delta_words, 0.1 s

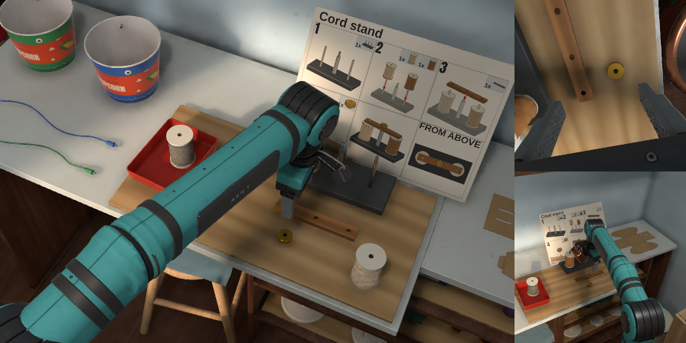R 83 984 691, -1 100 1, -43 0 -90, 80. Camera 1123, 1 80 60, 100 -1 0

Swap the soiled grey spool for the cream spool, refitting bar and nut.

R right 54 down 2 near 41 tipaway 0
